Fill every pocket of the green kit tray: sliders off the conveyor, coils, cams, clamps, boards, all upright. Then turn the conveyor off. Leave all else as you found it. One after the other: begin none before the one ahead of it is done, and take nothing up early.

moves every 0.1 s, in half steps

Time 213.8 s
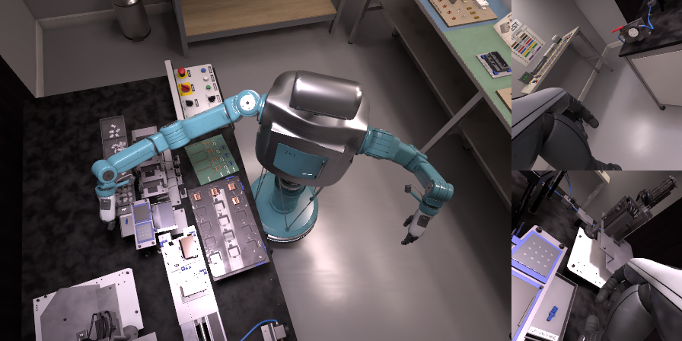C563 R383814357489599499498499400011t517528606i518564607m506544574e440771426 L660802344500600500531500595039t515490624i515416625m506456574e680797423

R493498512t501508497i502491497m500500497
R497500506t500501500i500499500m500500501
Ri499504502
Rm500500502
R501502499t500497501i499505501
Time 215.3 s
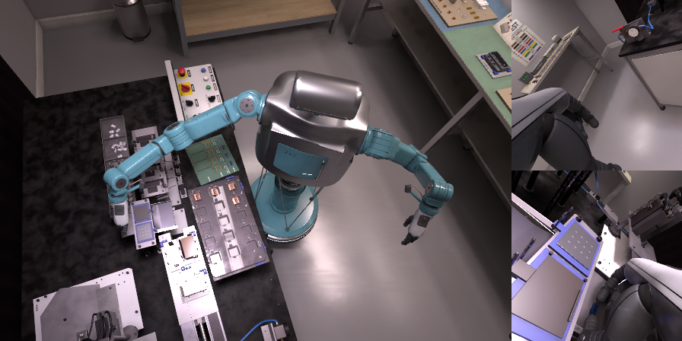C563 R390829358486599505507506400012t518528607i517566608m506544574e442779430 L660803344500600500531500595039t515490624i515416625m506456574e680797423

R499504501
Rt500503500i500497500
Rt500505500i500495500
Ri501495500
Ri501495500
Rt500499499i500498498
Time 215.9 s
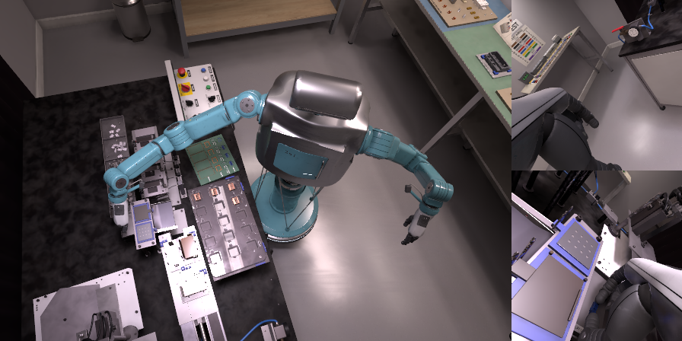C563 R390829359486599504507506400008t517531607i518563609m506544574e442779430 L660803344500600500531500595039t515490624i515416625m506456574e680797423

Rt500501498i500496497m500500498
Rt501504497i501495496m500500497
Ri501495498m500500497
Rt500505498i501494497m500500497
Rm500500497
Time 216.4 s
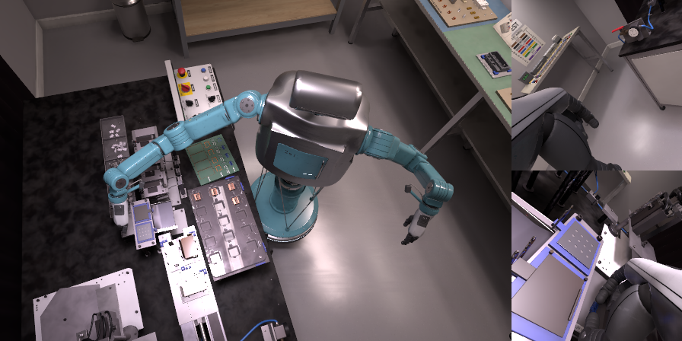C563 R390829359486599505507506400008t518531606i518563608m506544571e442779430 L660803344500600500531500595039t515490624i515416625m506456574e680797423

Rm500500497
Rm500500497
hold
Rm500500497
hold
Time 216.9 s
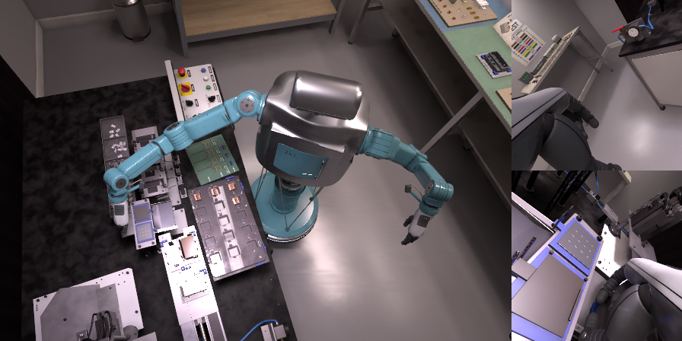C563 R390829359486599505507506400008t517531606i518563608m506544566e442779430 L660803344500600500531500595039t515490624i515416625m506456574e680797423

Rm500500497
hold
Rt501504499i501495498m500501499
R500502500t500501500i500498500m500500501
Rt500499500i500501500
Rt500498500i500502500
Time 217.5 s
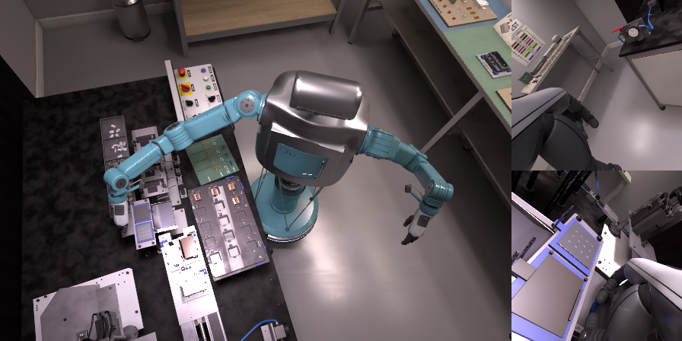C563 R390829359486599505507506400008t518531606i518563608m506544564e442779430 L660803344500600500531500595039t515490624i515416625m506456574e680797423

Rt500497500i500503500
Rt500496500i500503500
Rt500496501
Rt500496501
hold
R499498501t500497501
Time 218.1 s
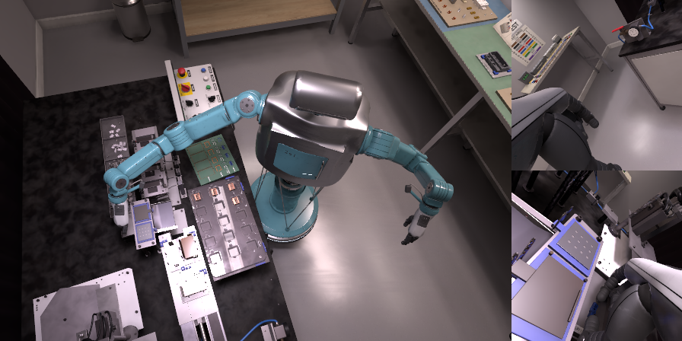C563 R390829358486599505507506400013t517527605i518567608m506544565e442779430 L660803344500600500531500595039t515490624i515416625m506456574e680797423

R499492501t500499502i500499500m500500510
R500480500t500501500i500498499m500500509
R500470500t500505499i500495498m500500504
R497466500t500501500i499500500m500500502
R492466500499502499500i500501501
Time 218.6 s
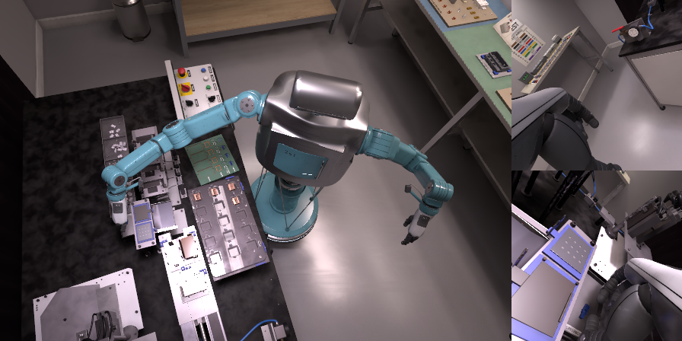C563 R390825359486599505507506400010t517529606i518564607m506544572e441777431 L660802344500600500531500595039t515490624i515416625m506456574e680797423

R477464499494508497500
R466462499493514496500
R466464499493514496500
R473474498494510497500
R484486498497506500500
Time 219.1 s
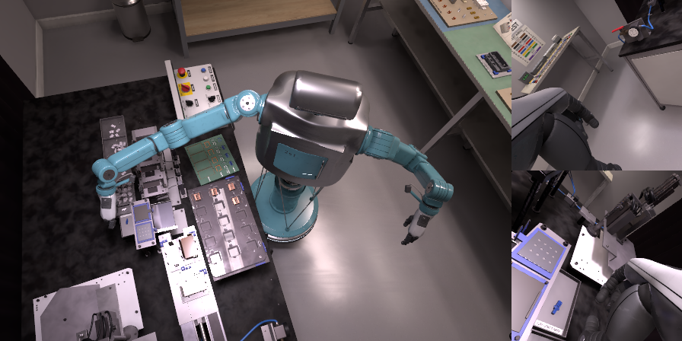C563 R383815358490599500498500400012t517528607i518566608m506543574e440771427 L660802344500600500531500595039t515490624i515416625m506456574e680797423

hold
hold
hold
R510514502501496499500i499501500
R521528502503494497500
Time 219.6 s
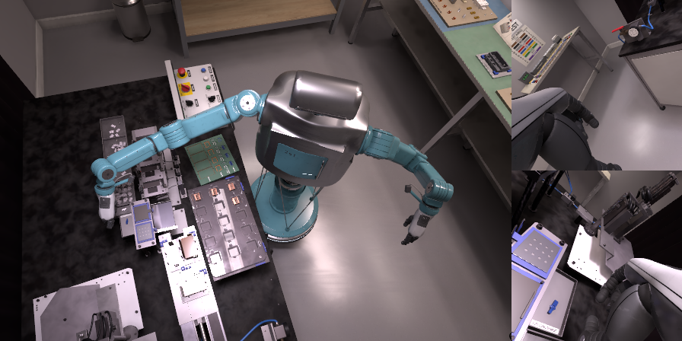C563 R382814358489599500497500400012t517528607i518566608m506543574e440771427 L660802344500600500531500595039t515490624i515416625m506456574e680797423

R533542500503490497500i500501500
R535550500503490497500
R528548501502492496500
R517538501500494497500
R506526500
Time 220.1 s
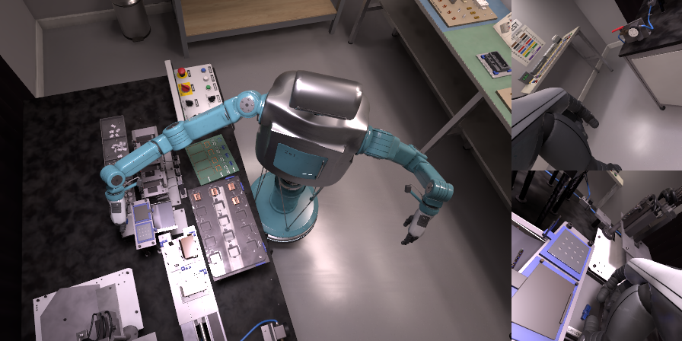C563 R390826358492600502505502400013t517528607i517567608m506543574e442778429 L660802344500600500531500595039t515490624i515416625m506456574e680797423

R501518501
R500512500
R500508500
hold
hold
Rt501505500i501495500
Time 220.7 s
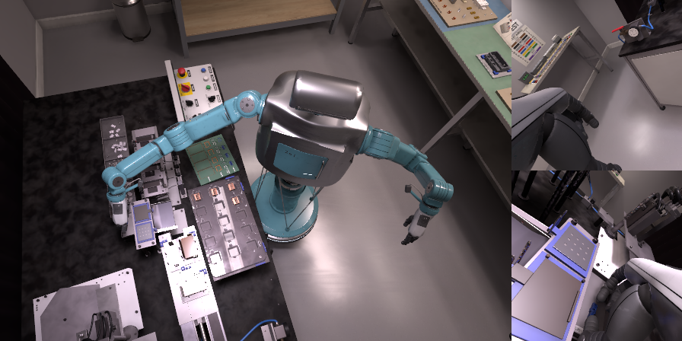C563 R390829358492600502506502400013t517528606i517567608m506543574e442779429 L660803344500600500531500595039t515490624i515416625m506456574e680797423

hold
Ri500495500
Rt500502500i500495500
Rt500499499i500498499
Rt500502498i501496498m500500498
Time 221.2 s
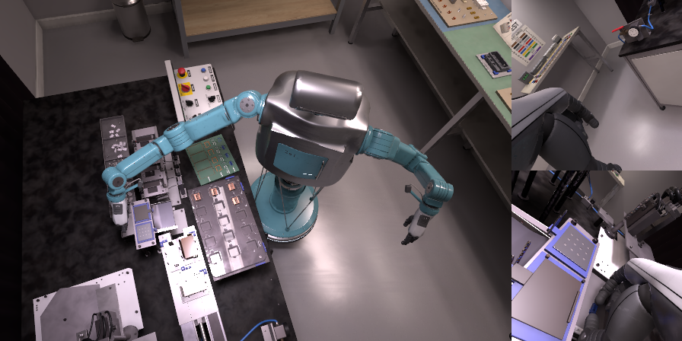C563 R390829358492600502506502400008t517530607i518562608m506543574e442779429 L660803344500600500531500595039t515490624i515416625m506456574e680797423

Rt501505497i501495497m500500497
Rm500500497
Rt501505498i501494498m500500497
Rt500505498m500500497
Rm500500497
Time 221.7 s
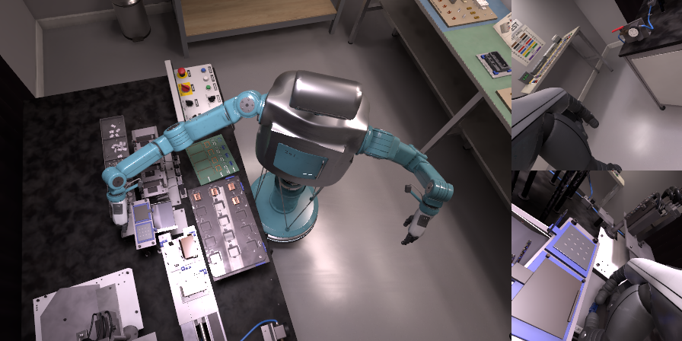C563 R390829358492600501506502400007t518531606i518561608m506543569e442779429 L660803344500600500531500595039t515490624i515416625m506456574e680797423

Rm500500497
hold
Rm500500497
hold
hold
R500502500m500501498
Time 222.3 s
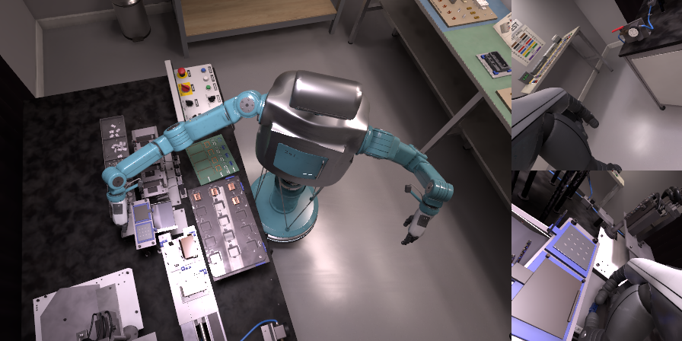C563 R390829358492600501506502400006t518531607i518561608m506543565e442779429 L660803344500600500531500595039t515490624i515416625m506456574e680797423

R500500500
R500496500
R500492500
R500486500
R500484500
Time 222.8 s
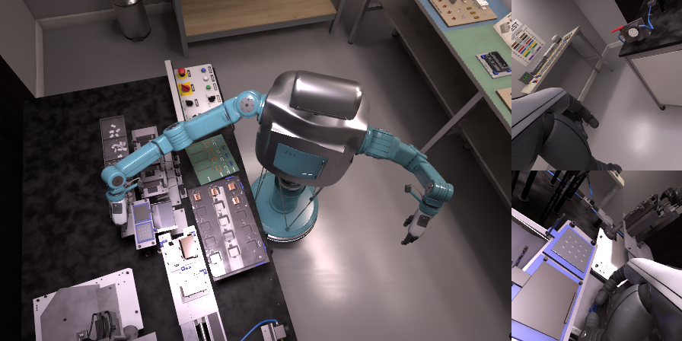C563 R390827358492600502506502400007t518531607i518561608m506544563e442778429 L660802344500600500531500595039t515490624i515416625m506456574e680797423

R500486500
R500488500
R500492500
hold
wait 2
R500496500
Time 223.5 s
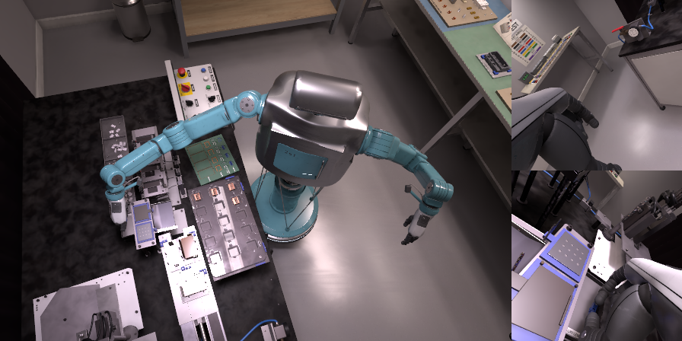C563 R390825358492600502506502400007t518531607i518561608m506544563e441778430 L660802344500600500531500595039t515490624i515416625m506456574e680797423

R500490500
R500482500
R501476501
R510458505
R519442512e487488539
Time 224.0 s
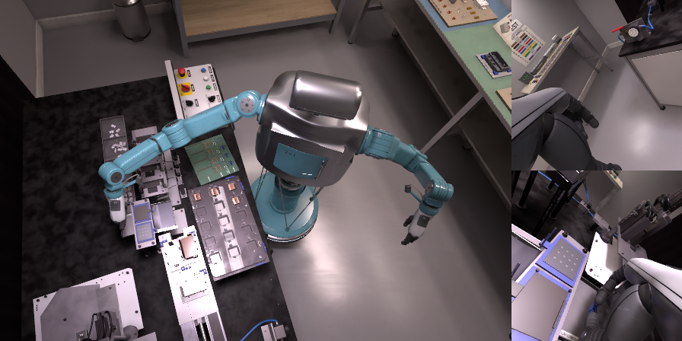C563 R391819359492600502506502400007t518531607i518561608m506544563e440776432 L660803344500600500531500595039t515490624i515416625m506456574e680797423

R543440531
R568450546
R580470553
R585486555e500484602
R585498555e513506587
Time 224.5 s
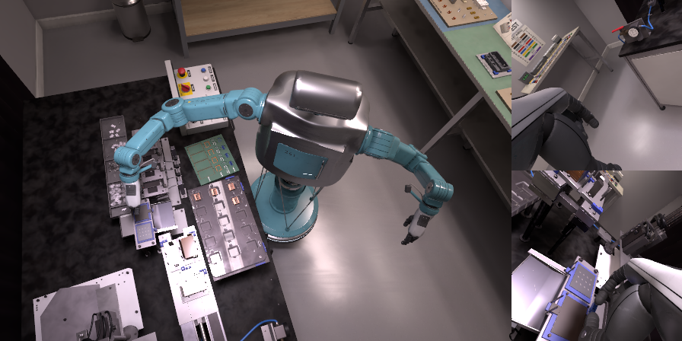C563 R406808369491600502506502400007t518531607i518561608m506544563e438773456 L660802344500600500531500595039t515490624i515416625m506456574e680797423

R580504556e528540567
R577510562e539558562
R578514569501498499500e548558562
R580518576501494499500
R577522582501492499500
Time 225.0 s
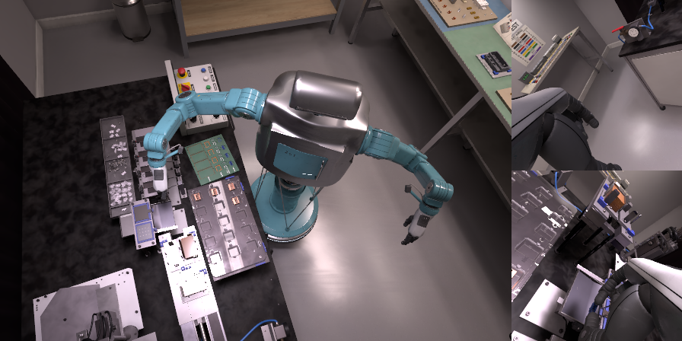C563 R428810385491600501507502400007t518531607i518561608m506544563e449786474 L660802344500600500531500595039t515490624i515416625m506456574e680797423

R574526584501490499500
R571530584501488499500
R567532586501488499500
R564534588501488499500
R561534591501490499500
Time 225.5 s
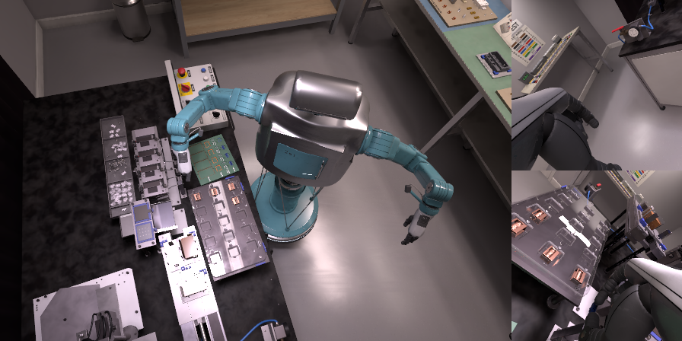C563 R448818410491600500518502402007t518531607i518561608m506544563e471797493 L660802344500600500531500595039t515490624i515416625m506456574e680797423

R557536592501490499500
R552538594501488499500
R548540595501488499500
R544542596501488499500
R541544599501488499500e612470532
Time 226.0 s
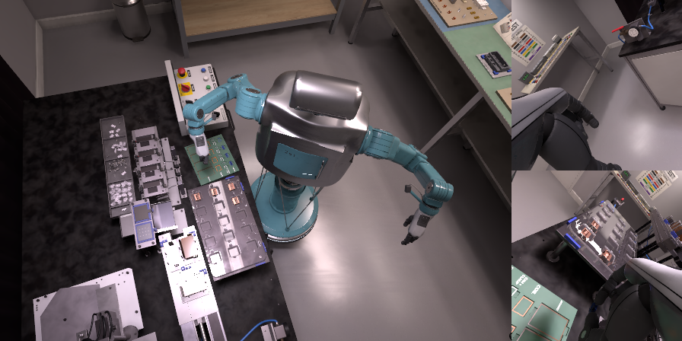C563 R462828435492600499529502404007t518531607i518561608m506544563e502794509 L660802344500600500531500595039t515490624i515416625m506456574e680797423

R538544599501490499500e607468523
R534546597501490499500e593466517
R531548597501488499500e573466511
R530550596500488500500e561468506
R527552590500488500500e536456515
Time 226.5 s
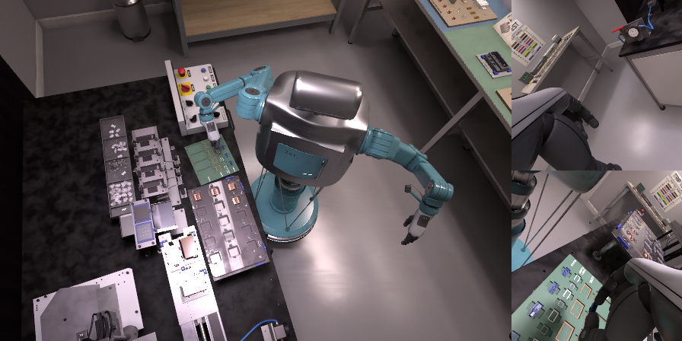C563 R471840461492600498538502408007t518531607i518561608m506544563e525785513 L660803344500600500531500595039t515490624i515416625m506456574e680797423

R523554583503488500500e515450522
R516552567503490500500e504470513
R510546540
R505534517500496500500
R503518506t499504498i501493496
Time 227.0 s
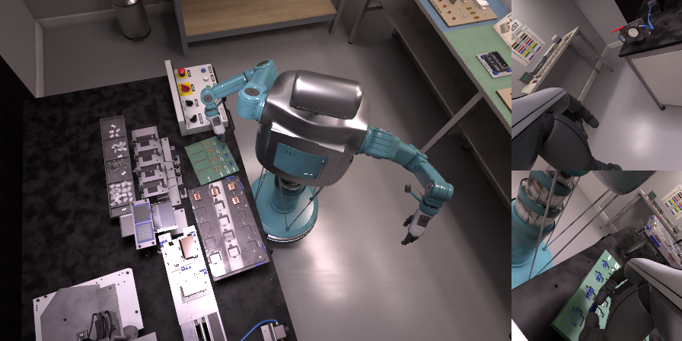C563 R475853476492600498545502411007t518531607i518561608m506544563e527780515 L660803344500600500531500595039t515490624i515416625m506456574e680797423

hold
hold
hold
hold
R499510501
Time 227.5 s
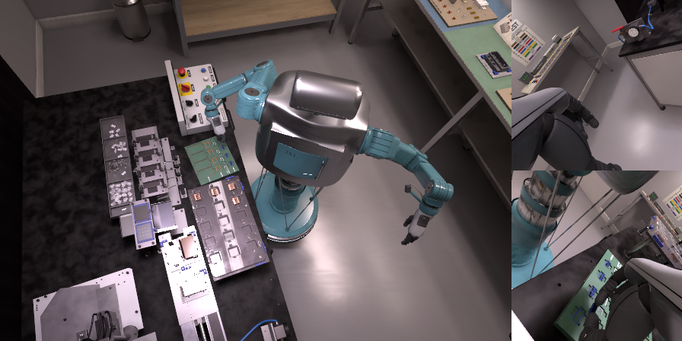C563 R475854476492600498545502411007t517531607i518561608m506544563e527780515 L660803344500600500531500595039t515490624i515416625m506456574e680797423

R499520501
R499522501
R500518500
R500514500500502500500
R500512500
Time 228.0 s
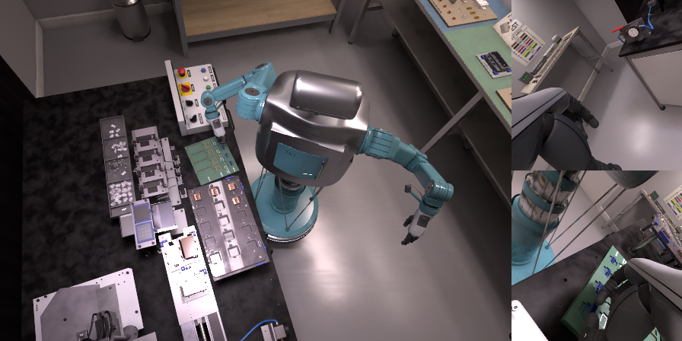C563 R475858476492600498545502411007t517531607i518561608m506544563e526782514 L660802344500600500531500595039t515490624i515416625m506456574e680797423

R500510500
R500510500
hold
hold
hold
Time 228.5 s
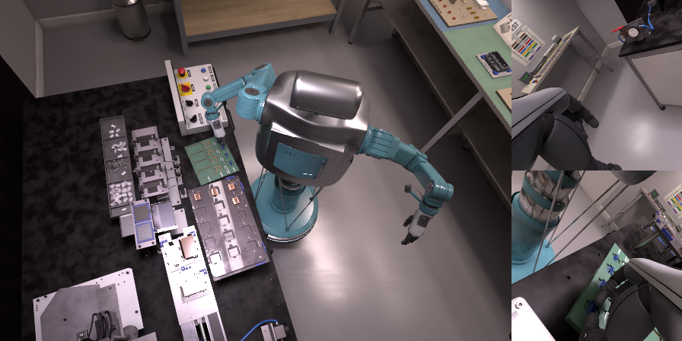C563 R475860476492600498544502410007t517531607i518561608m506544563e526783513 L660802344500600500531500595039t515490624i515416625m506456574e680797423

R500500500500498500500t500502499i501497499
R500498500t500500499i500499500
R500496500t500499500i500501500
R500492500t500498500i500502500
R500484500t500497501i500503500
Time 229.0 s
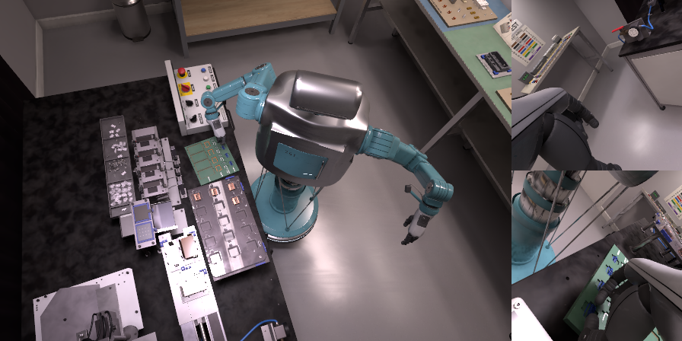C563 R475859476492600498545502411009t517530607i518562608m506544563e526783513 L660802344500600500531500595039t515490624i515416625m506456574e680797423

R500474500t500496500i499506500m500499504
R492466497m500499507
R480460491m500499507
R471454486m500500506e479498506
R468452483m500500504e480516497
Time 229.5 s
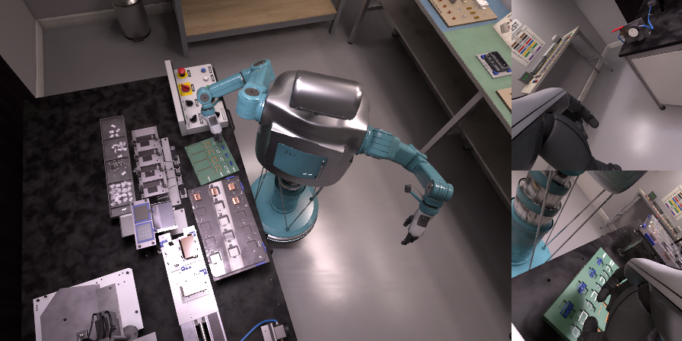C563 R470849474492600499545502411015t517526607i517568608m506543572e524780515 L660803344500600500531500595039t515490624i515416625m506456574e680797423

R472466485m500500503e482518495
R483484491
R492496497
hold
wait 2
Rt500500501i500501502
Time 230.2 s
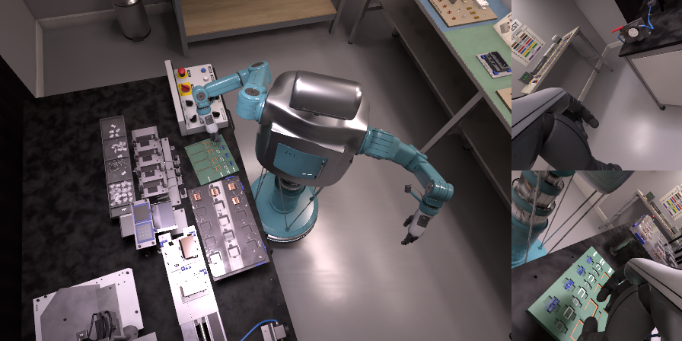C563 R467845472492600498545502411015t517526607i517568608m506543574e521782515 L660802344500600500531500595039t515490624i515416625m506456574e680797423

Rt500494508i498508510
Rt500481516i497522516
Rt499470515i498530513
Rt501471508i501524505
Rt499480501
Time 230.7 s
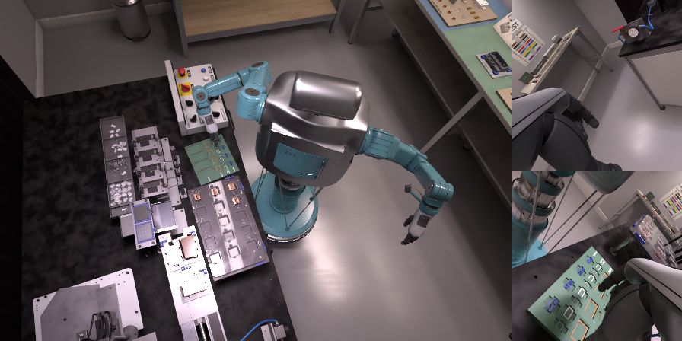C563 R467845472492600498545502411063t518494624i515601625m506543574e521782515 L660802344500600500531500595039t515490624i515416625m506456574e680797423

Rt498491499i501506499
Rt498496499i500504499
hold
hold
R500498500 L500496500
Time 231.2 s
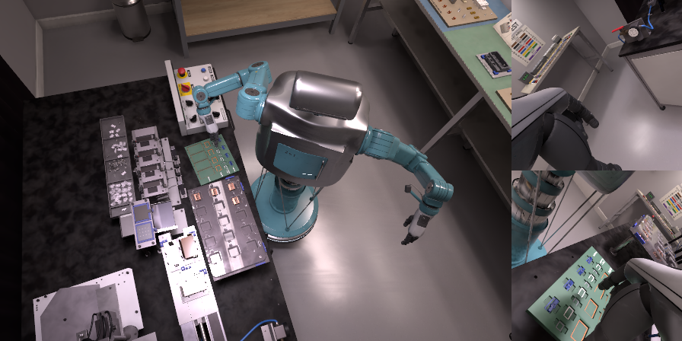C563 R467845472492600498545502411070t516488623i516602625m506543574e521782515 L660802344500600500531500595039t515490624i515416625m506456574e680797423

R500488500e497484506 L500486500e503486503
R500474500e495468510 L500472500e504470504
R500462500e495456513 L501460501e504458504
R500452500e494452514 L501452501e507452502
R500442500e495446515 L500444500500500500500e511448498
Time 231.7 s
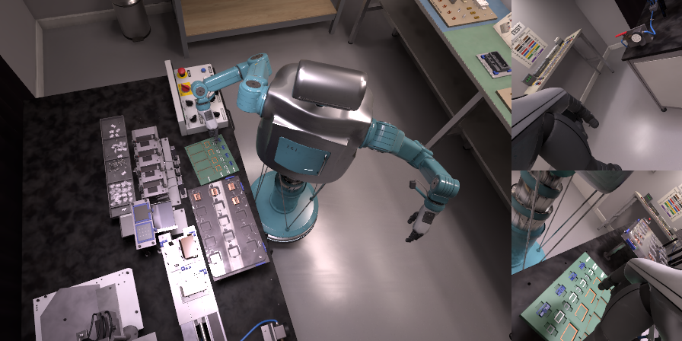C563 R467835472492600498545502411070t516488623i516602625m506543574e520773518 L660792344500600500531500595039t515490624i515416625m506456574e681788423

R500444500497500500500e497448514 L500446500e510450496
R500454500e497454511 L500454500e507454499
R500460500500500500500e495460510 L500458500e504458502
R500460500e497460508 L500458500e504458502
R500456500e497458508 L500456500e504458499
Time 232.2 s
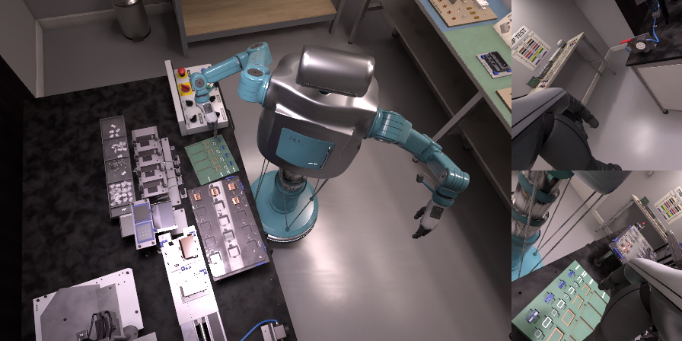C563 R467823472492600498545502411070t516488623i516602625m506543574e519761521 L660780344500600500531500595039t515490624i515416625m506456574e683776422

R500458500e497458508 L499460499e503458500
R500456500e497456508 L499458499e503456500
R500456500e495454510 L500456500e503454500
R500458500e494454508 L500458500e503456500
R500466500e494460505 L500466500e500460503
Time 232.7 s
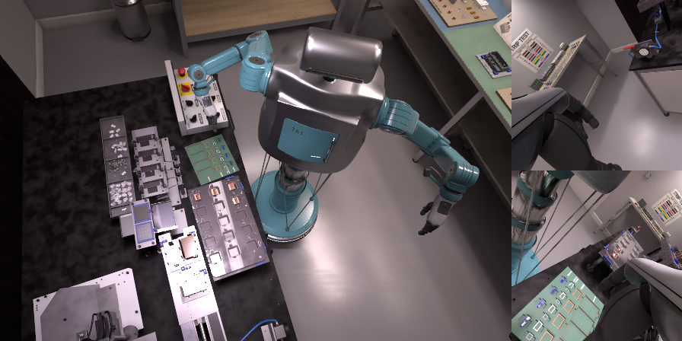C563 R467812472492600498545502411070t516488623i516602625m506543574e518749523 L660769344500600500531500595039t515490624i515416625m506456574e684764422

R500478500e496468504 L500478500e497470506
R500490500 L500492500
hold
hold
hold
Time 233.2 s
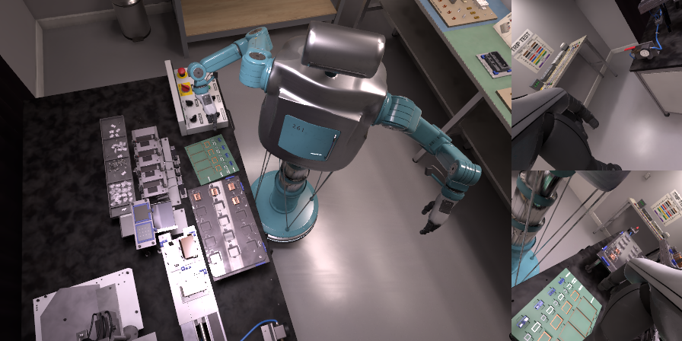C563 R467809472492600498545502411070t516488623i516602625m506543574e518745523 L660767344500600500531500595039t515490624i515416625m506456574e684760423

hold
B500500498
B500500489
B500500472
B501500455
B501500444
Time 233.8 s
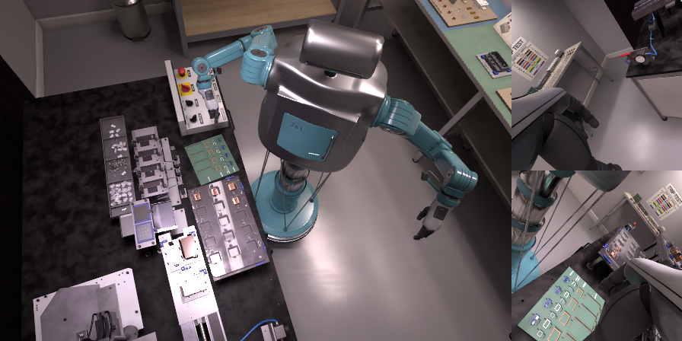C563 R469809480492600498538501407070t516488623i516602625m506543574e524745527 L651767337500600500539500592039t515490624i515416625m506456574e682760414

B500500439
B500500441
B501500449
B501500462
B500500479
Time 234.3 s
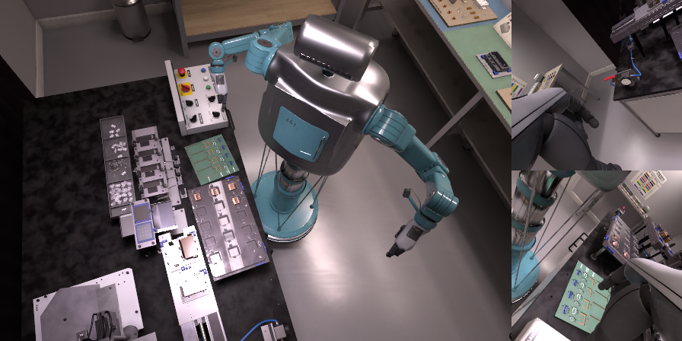C563 R479809500492600500518501402070t516488623i516602625m506543574e542745535 L628767323500600500557500582039t515490624i515416625m506456574e673760391

hold
hold
hold
hold
hold
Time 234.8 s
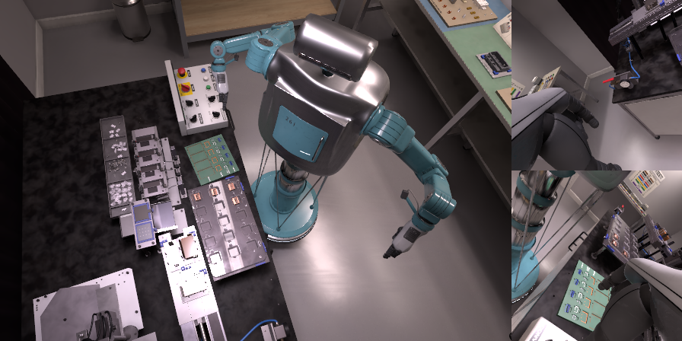C563 R479809501492600500517502401070t516488623i516602625m506543574e543745535 L627767322500600500558500582039t515490624i515416625m506456574e673760390

hold
R493486496500504500500t500503501i500497501e500510494
R483474485500508497500t500508501i500492500e498528486
R459476465500518497500t500511501i500489500e478554477
R434486447500528494500t499511500i499490499e453562479
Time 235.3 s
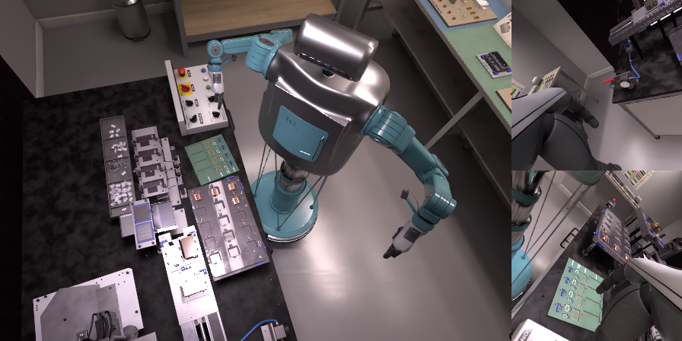C563 R473805496494600501507501400056t516497624i516592625m506543574e541751532 L627767322499600500558500582039t515490624i515416625m506456574e673760390

R420494432499534493500t499512500i499490500e434554485
R416498425499538493500t500513500i500487500e425546485
R419500420499538493500t500514500i500487500e426546479
R425500414499538493500t500512500i500488500e426546471
R432502407497538494500t500511500i500488500e430538472
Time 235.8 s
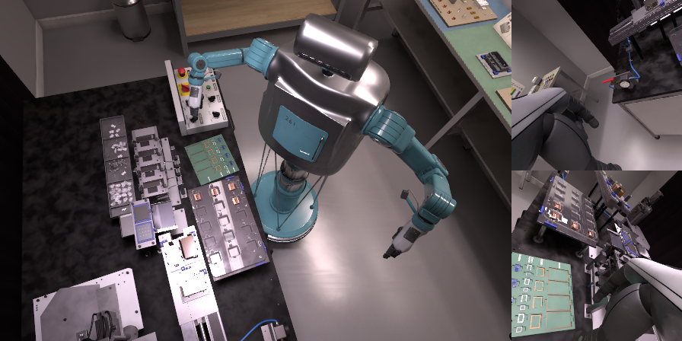C563 R454805477501600501477501403030t515514624i515575625m506543574e521764527 L627767322500600500558500582039t515490624i515416625m506456574e673760390

R441504402497540494500t500509500i500488500e436534467
R455506397497540494500t500509500i501488500e446542452
R469506392496538496500t500510500i500494500e461548438
R489508389496538496500t500510500i500496500e481552427
R506510390495538494500t500503499i500494498
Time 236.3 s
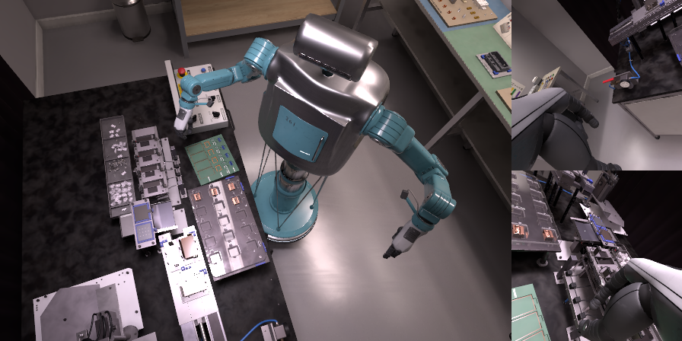C563 R444807446507600497441502419007t515530624i515561626m506543574e508776513 L627767322500600500558500582039t515490624i515416625m506456574e673760390

R523512390493540496500t501513496i503483495m500500498
R537512394493540496500t500503500i500501500m500500501e528540422
R548510400494538497500t500506499i500497499m500501500e523526443
R557512406494538497500t499495502i498509503m500500501e518516458
R565512409492538497500t500498501e520512462
